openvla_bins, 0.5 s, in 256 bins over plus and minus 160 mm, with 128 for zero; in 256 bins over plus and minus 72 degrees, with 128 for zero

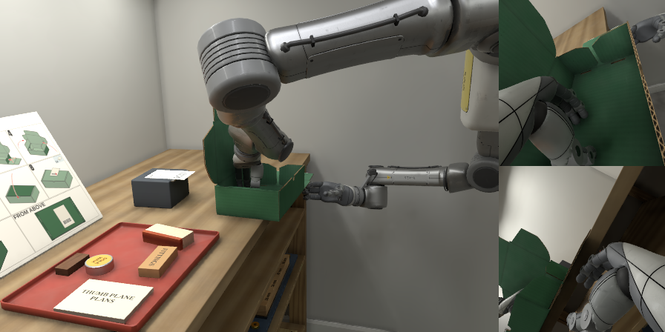R 208 77 1253, -60 2 -80, -79 -14 59, 48, tips 13 19 134, 25 83 135, 6 83 135, -11 83 131. L 10 84 1065, 4 96 26, 13 26 -96, 43, tips 14 -19 133, 25 -79 135, 7 -78 134, -11 -81 132. Base. Camera 1226, -4 -96 -26

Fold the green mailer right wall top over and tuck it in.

126 128 128 128 129 128 118 128 128 128 128 128 128 128 128 128 128 128 128 128 128 128 128 128 128 69 128 128 128 128 128 128 128 128 128 128 128 128 128 128 128
